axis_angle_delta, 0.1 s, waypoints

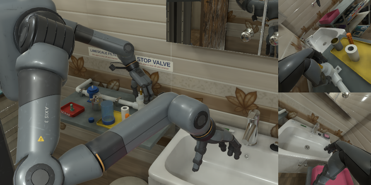R 389 -425 215, 0 1 -100, 100 0 0, 96, tips 17 -13 122, 29 106 123, 6 107 125, -18 107 121. L 570 184 71, 1 1 -100, -22 98 1, 42, tips 17 -17 124, 26 -77 125, 6 -75 124, -14 -43 56. Base. Camera -158 -917 819, 48 74 -48, 82 -57 -5

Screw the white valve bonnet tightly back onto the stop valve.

right position: 0.0 0.0 0.1; rotation: -0.91 0.41 -0.04 0.6
left position: -0.1 0.1 -0.1; rotation: 0.00 -0.01 1.00 22.3; gripper: 5.2; thumb: 0.1 0.6 0.0; index: 0.1 -0.6 0.0; middle: 0.0 -0.7 0.0; ring: 0.0 0.1 0.3
base: 0.0 0.0 0.0
